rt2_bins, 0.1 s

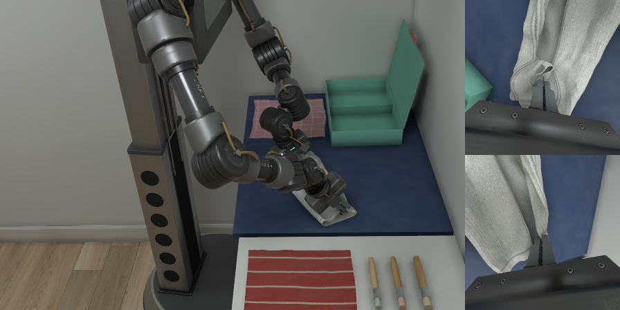R 500 -185 29, 50 36 -79, 66 43 62, 3. L 356 -18 32, 30 22 -93, -75 -55 -37, 2. Base. Camera 555 -1422 1093, -23 78 -57, 97 22 -9

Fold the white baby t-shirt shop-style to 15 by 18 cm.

0 128 128 129 128 128 128 208 128 128 128 128 128 128 204 128 128 128
